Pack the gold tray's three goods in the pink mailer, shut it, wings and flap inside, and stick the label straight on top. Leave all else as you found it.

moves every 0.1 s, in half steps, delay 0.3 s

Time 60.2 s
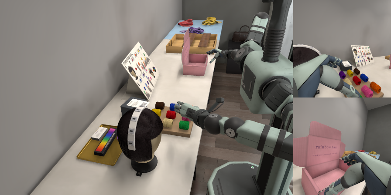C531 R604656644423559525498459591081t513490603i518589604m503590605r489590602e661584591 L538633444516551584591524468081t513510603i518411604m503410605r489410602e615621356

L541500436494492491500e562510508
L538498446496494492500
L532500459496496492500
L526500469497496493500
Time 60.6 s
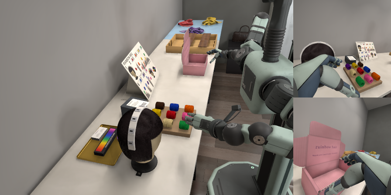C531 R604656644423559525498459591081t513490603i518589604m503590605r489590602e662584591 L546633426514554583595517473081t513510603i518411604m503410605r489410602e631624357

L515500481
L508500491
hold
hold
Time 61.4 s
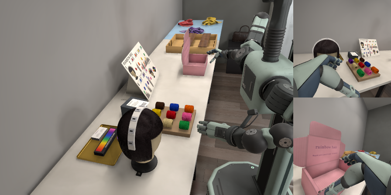C531 R604656644423559525498459591081t513490603i518589604m503590605r489590602e661584591 L553633417514556582596512476081t513510603i518411604m503410605r489410602e638625358

L492504490 B523538516
B527546519
B528548519
B527545518
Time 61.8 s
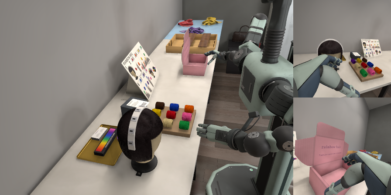C531 R596657637423559523496460592081t513490603i518589604m503590605r489590602e656584586 L550633409511556582597512479081t513510603i518411604m503410605r489410602e636625353

B522537515
B515526511
B507512506
hold
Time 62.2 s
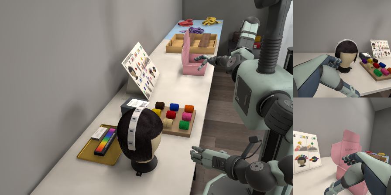C531 R574656613422559519491459591081t513490603i518589604m503590605r489590602e638584568 L541634382507556583598511485081t513510603i518411604m503410605r489410602e631625334

hold
hold
hold
hold
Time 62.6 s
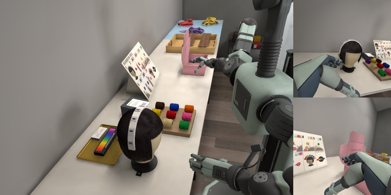C531 R570656608421559518490460591081t513490603i518589604m503590605r489590602e631584561 L540633378505556583598512486081t513510603i518411604m503410605r489410602e630625327

hold
hold
hold
R461492483497498501500t500501500i500499500m500499500r500499500
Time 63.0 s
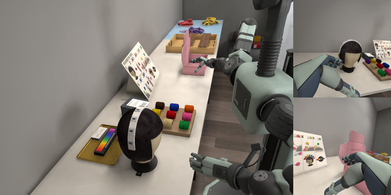C531 R569656608421559518490459591081t513490603i518589604m503590605r489590602e631584561 L539633377505556583598512486081t513510603i518411604m503410605r489410602e630625327

R419482463492494502500m500498500r500498500
R400480455489492502500t500504501i500498501
R402480456492492502500t500502501m500498500r500498500
R405480455492492502500e463484504
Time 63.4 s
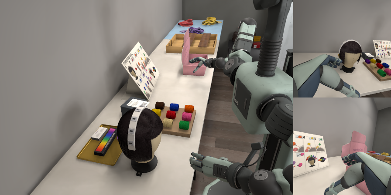C531 R564655606421559516489461591081t513490603i518588604m503589605r489589602e631583561 L540633378505556583598512486081t513510603i518411604m503410605r489410602e630625327

R407480455490492501500i500498500m500498500r500498500e459484504
R408482451490490501500t500501500r500499500e462488503
R409484446492486502500t500502500i500499500r500499500e464496507
R412486441494482501500t500501500m500498500r500499500e464500510
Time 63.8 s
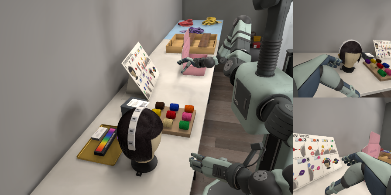C531 R540650595419559506483468593081t513493604i518586605m503587605r490587602e622579562 L539633377505556583598512486081t513510603i518411604m503410605r489410602e630625327

R417486437496480499500t500501500i500498500e466504511
R420490432496476499500i500498500m500498500r500498500e466508511
R422492429497472498500t500502500i500498500e465512513
R426494427497470498500m500498500r500498500e466518515
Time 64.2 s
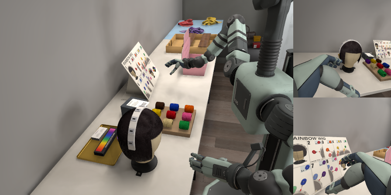C531 R522648584419559495474472592078t513494604i518585605m503585605r490586602e616578564 L539633377505556583598511486081t513510603i518411604m503410605r489410602e630625327

R430492424498470499500t500502500i500499500e464524517
R432496421499468497500m500498500r500498500e463530519
R436498419499468497500t500501500i500498500
R446498430499472497500i500499500
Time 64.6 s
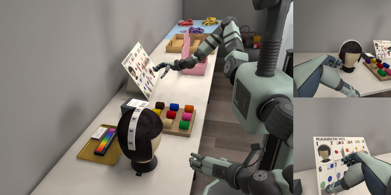C531 R504647565424560475453475585074t513496604i518583605m503583605r490583602e606583568 L539633377505556583598511486081t513510603i518411604m503410605r489410602e630626327

R455498441499474497500m500499500r500499500
R461496447501476498500t500501500i500499500m500499500e488582528
R455498438501474498500m500498500r500499500e484634535
R443496423499468497500t500501500i500499500m500499500
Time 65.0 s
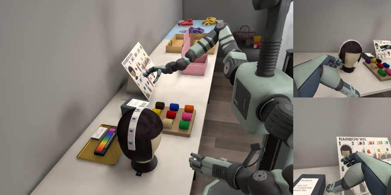C531 R491647549433561459435477572071t513497604i518581605m503582605r490582602e599591572 L539633377505556583598511486081t513510603i518411604m503410605r489410602e630626327

R434498415499464497500m500499500r500499500
R433500409501462498500t500501500i500499500m500499500e408608479
R434500408502464497500t500504500i500498500r500498500e403568469
R436498409502464497500t500501500i500499500r500499500e400532462
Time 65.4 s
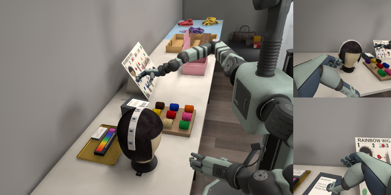C531 R481647536443562447422478559069t513498604i517580605m503580605r490581602e594614577 L539633377505556583598512486081t513510603i518411604m503410605r489410602e630626327

R437496410499464497500t500502500i500498500m500499500r500498500e404512457
R439496416501466498500i500499500m500498500e405496451
R460496444501476498500
R486496478
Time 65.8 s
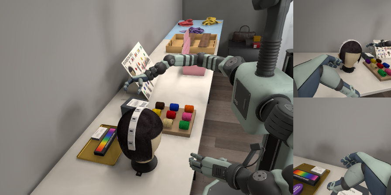C531 R467648517461564434408481535066t513501605i517579605m503580605r490580602e574631571 L539634377505556583598511486081t513510603i518411604m503410605r489410602e630625327

hold
hold
hold
hold
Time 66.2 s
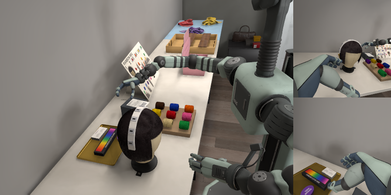C531 R460647507472564429404482522064t513502605i517578605m503578605r490579602e560630564 L539634377505556583598511486081t513510603i518411604m503410605r489410602e630626327

hold
R502498504
hold
hold
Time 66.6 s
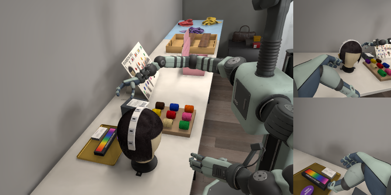C531 R460647507471564429404482522064t513502605i517578605m503578605r490579602e560630564 L539633377505556583598511486081t513510603i518411604m503410605r489410602e630626327

hold
R501500498
R499502494
R494510484497500498500
R488518471493498496500e477496484
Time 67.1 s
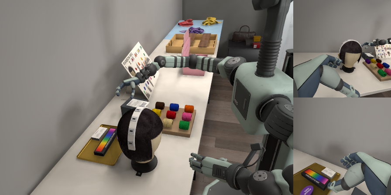C531 R460647507471564429404482522064t513502605i517578605m503578605r490579602e561630564 L539633377505556583598511486081t513510603i518411604m503410605r489410602e630626327

R483528457490496493500e473498479
R478532447490496493500e466498472
R475540437491496492500e457496464
R472540433493498493500e453490459
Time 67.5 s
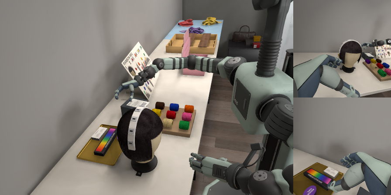C531 R458650503474563427404485522064t513502605i517578605m503578605r490579602e558630562 L539633377505556583598511486081t513510603i518411604m503410605r489410602e630626327

R473542432496498492500e452488453
R473540432497496493500t500499500e451480448
R475536437499496497500e455480446
R475530447504496501500e457476445
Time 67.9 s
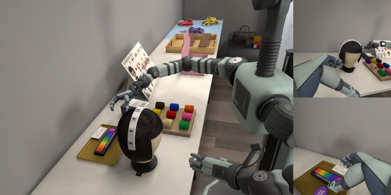C531 R451660487480559422402493520064t513502605i517578605m503578605r490579602e547628553 L539634377505556583598511486081t513510603i518411604m503410605r489410602e630626327

R474524456508496503500e458472443
R473514465510496507500e466470446 Le495504497
R475502473512496508500e471470449
R479494481511496509500e478470454 Le498494499
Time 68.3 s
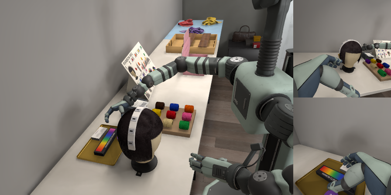C531 R446667476483560422402494516064t513501605i517578605m503578605r490579602e540624544 L539634377505556583598511486081t513510603i518411604m503410605r489410602e630625327

R482492488511496509500e483474460
R484486492509496508500e486480467
R487486494507498507500e489486473
R494492498e494492484
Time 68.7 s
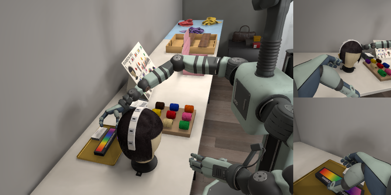C531 R439668470482566427402486512064t513501605i517578605m503578605r490579602e533616532 L539634377505556583598511486081t513510603i518411604m503410605r489410602e630626327

R499494502503500502500
hold
R502498501500500500500
R502500501
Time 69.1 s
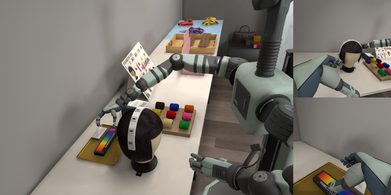C531 R437666469480568429402483510064t513501605i517578605m503578605r490579602e532614528 L539634377505556583598511486081t513510603i518411604m503410605r489410602e630625327

Rt500501500i500499500m500499500r500499500
R497522486507500497500
R492552466519500493500
R490570455523500491500r500499500
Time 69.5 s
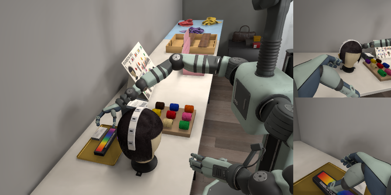C531 R437666469481568430402482510064t513501605i517578605m503578605r490578602e532614528 L539634377505556583598511486081t513510603i518411604m503410605r489410602e630625327

R489570459522500493500
R496564473515500496500
R501554491
R502536501
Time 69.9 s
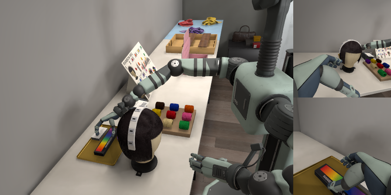C531 R435680461485579440401487507063t513502605i517577605m503577605r490577602e528619514 L539634377505556583598511486081t513510603i518411604m503410605r489410602e630625327

R502514504500500500500
R503502502
Rt498501500i500499500m500499500r499499500
Rt499504500i500495500m500496500r499495500
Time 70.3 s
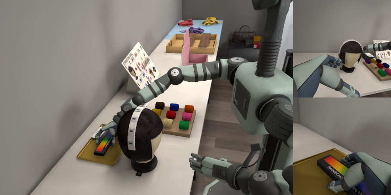C531 R434687460486580442401487507063t514502605i517577605m503577605r490577602e528625509 L539633377505556583598512486081t513510603i518411604m503410605r489410602e630625327

Rt499508500i500492500m500492500r499492500
Rt499511500i500489500m500490500r500489500
Rt499503500i500499500m500496500r500492500
Rt500506500i500497500r499493500
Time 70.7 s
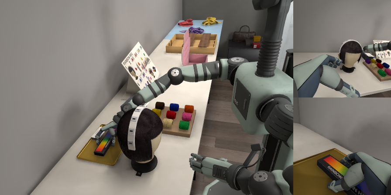C531 R434687460486581443401487507059t514503605i517574605m504575605r490576602e528625509 L539634377505556583598512486081t513510603i518411604m503410605r489410602e630625327

Rt500513499i500493500m500500499r499496500
Rt501517498i500489499m500498499
hold
Rt501517498i500486499m500495500r499493500
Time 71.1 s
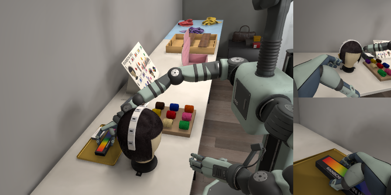C531 R434687460485581443401487507048t513509605i517571605m504569605r490570602e528625509 L539634377505556583598511486081t513510603i518411604m503410605r489410602e630625327

Ri500485499m500494500
hold
R504504501t502517497
R504504501499500497500
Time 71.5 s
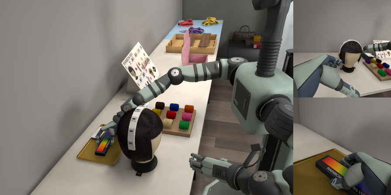C531 R434687460485581443401487507046t513511605i518570605m504568605r490569602e528625509 L539634377505556583598511486081t513510603i518411604m503410605r489410602e630625327

hold
hold
R507474504
R509430511
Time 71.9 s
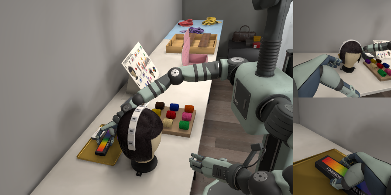C531 R434687460485581443401487507045t512510604i518569606m504567605r490567602e528625509 L539634377505556583598512486081t513510603i518411604m503410605r489410602e630625327

R514398519
R524396526497500501500
R539410536494498501500
R558426546492496502500t503518498i499487498m500497499e535446591
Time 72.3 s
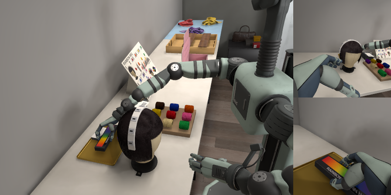C531 R435675462486581443401488507045t513510604i518569606m504567605r489565602e528614515 L539634377505556583598511486081t513510603i518411604m503410605r489410602e630625327

R573444553489494502500
R580458556488492504500
R586466558488492504500
R588470556487494501500
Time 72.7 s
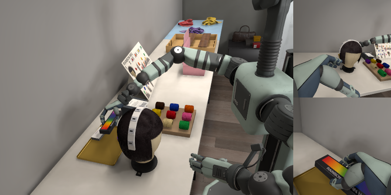C531 R447659470486577438401486506045t514510605i518569606m503567605r489564602e536602533 L539634377505556583598511486081t513510603i518411604m503410605r489410602e630625327

R586470558487494501500
R586470558486492503500
R585468559488492504500
R585470559488494504500
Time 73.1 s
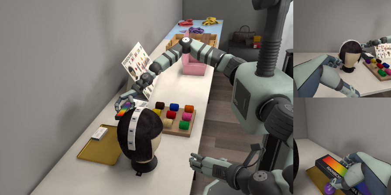C531 R465652482487571431401485503045t514510605i517569605m503567605r489564602e551599553 L539633377505556583598511486081t513510603i518411604m503410605r489410602e630625327

R586470558486494503500
R584470558487494501500t500518497r501498500
R559478542492494502500
R527490518
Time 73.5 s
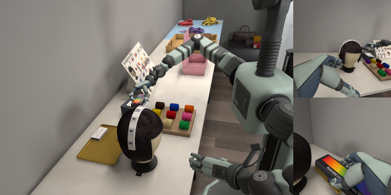C531 R483645494488563423402482501045t514510605i517569605m503567605r489564602e571604569 L539633377505556583598511486081t513510603i518411604m503410605r489410602e630625327

hold
hold
hold
B498498499
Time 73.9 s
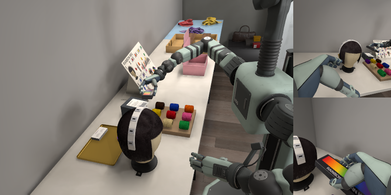C531 R491642499489560421402481499045t513510605i517569605m503567605r490564602e581609574 L539633377505556583598512486081t513510603i518411604m503410605r489410602e630625327

B495492496
B490484492
B484477488
B479471484
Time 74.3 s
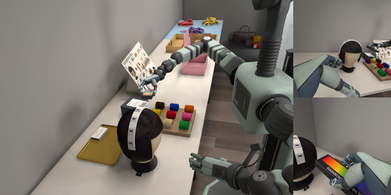C531 R492642500489560421402481499045t513510605i517569605m503567605r490564602e582609575 L540634378506556583598511486081t513510603i518411604m503410605r489410602e630625328

B475464481
B472458479
B468454476
B465450473
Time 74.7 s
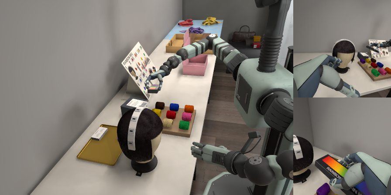C531 R501642515486560421402481503045t513510605i517569605m503567605r490564602e591609584 L544634392509556582598511482081t513510603i518411604m503410605r489410602e632625336

B462447472
B460445471
B459443469
B459442469
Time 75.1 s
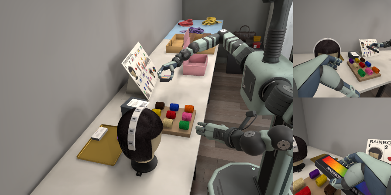C531 R519642545480560423402481510045t513510605i517569605m503567605r490564602e614609606 L553634419515556582596511475081t513510603i518411604m503410605r489410602e637625356

B460443470
B461445471
B462447472
B464449473
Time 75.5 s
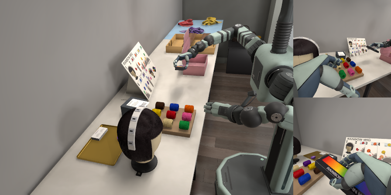C531 R546642579473560425404481519045t513510605i517569605m503567605r490564602e645609631 L568633450522556580593511466081t513510603i518411604m503410605r489410602e645625380

B467454475
B471459478
B475464481
B480470484
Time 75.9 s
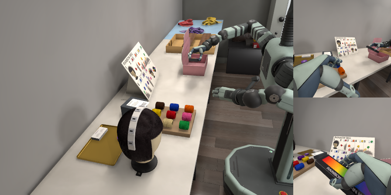C531 R573642608467560427406481527045t513510605i517569605m503567605r490564602e676609652 L584633478529556578590511458081t513510603i518411604m503410605r489410602e655625401

B484476487
B489484491
B494491496
Rt502518497
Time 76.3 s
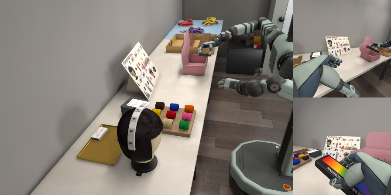C531 R591642626463560429407481532045t513510605i517569605m503567605r490564602e698609664 L595633495533556576588511453081t513510603i518411604m503410605r489410602e662625416

hold
hold
hold
hold
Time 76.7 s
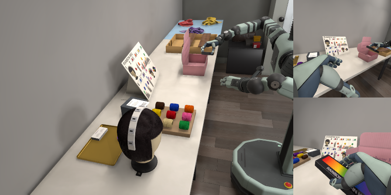C531 R595642629462560429408481533045t513510604i517569605m503567605r490564602e705609668 L598633499534556576587511452081t513510603i518411604m503410605r489410602e665625420

R504498501
hold
hold
R498508539500494500500
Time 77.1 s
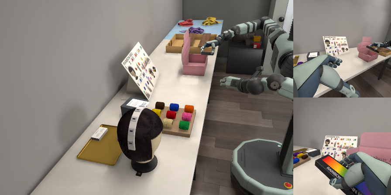C531 R595642629462560429408481533045t514510604i517569605m503567605r490564602e705609668 L598633499534556576587511452081t513510603i518411604m503410605r489410602e665625420

R495518579501488498500
R494522595501486498500
R493522594501486498500
R494522592501488498500
R494522592501488498500
